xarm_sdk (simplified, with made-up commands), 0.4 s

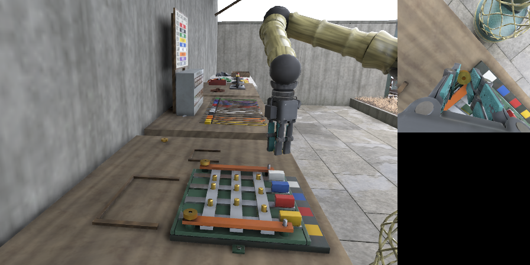R 554 -150 99, 0 -1 -100, -24 97 -1, 26. Base. Camera 907 665 373, -13 -96 -26, -99 13 1
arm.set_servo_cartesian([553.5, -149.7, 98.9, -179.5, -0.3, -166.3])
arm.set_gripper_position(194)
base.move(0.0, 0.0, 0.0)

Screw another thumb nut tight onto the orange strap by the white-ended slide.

arm.set_servo_cartesian([588.8, -118.5, 94.5, -179.5, 0.0, -137.2])
arm.set_gripper_position(0)
base.move(0.1, 0.0, 0.0)
